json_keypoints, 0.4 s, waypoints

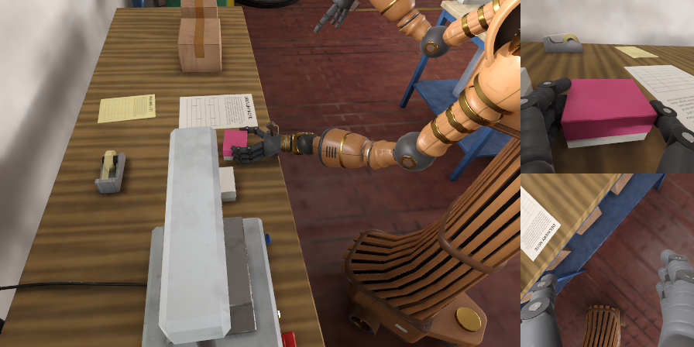R 684 -243 265, 38 16 -91, 4 -99 -16, 126, tips 0 -75 145, 23 74 147, 0 74 147, -23 74 147. L 674 291 42, 87 46 -16, 47 -88 0, 101, tips 0 63 145, 23 -53 147, 0 -56 147, -23 -56 147. Camera 163 910 807, 37 -54 -76, -80 -60 4
{"right": {"points": [638.5, -262.7, 374.5, 681.4, -171.3, 276.8, 686.5, -315.4, 253.4], "thumb": [0.0, -75.3, 145.1], "index": [23.0, 73.6, 146.7], "middle": [0.0, 73.6, 146.7], "ring": [-23.0, 73.6, 146.7]}, "left": {"points": [569.2, 235.6, 60.9, 702.4, 237.9, 42.2, 645.2, 344.9, 41.6], "thumb": [0.0, 62.6, 145.0], "index": [23.0, -52.5, 147.0], "middle": [0.0, -56.4, 146.6], "ring": [-23.0, -56.0, 146.7]}}

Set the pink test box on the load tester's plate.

{"right": {"points": [638.4, -262.6, 374.5, 681.3, -171.2, 276.9, 686.5, -315.3, 253.5]}, "left": {"points": [568.9, 236.3, 67.0, 698.1, 246.0, 48.3, 648.9, 338.0, 47.7], "thumb": [0.0, 47.4, 147.2], "index": [23.0, -47.5, 147.3], "middle": [0.0, -47.6, 147.3], "ring": [-23.0, -47.2, 147.3]}}
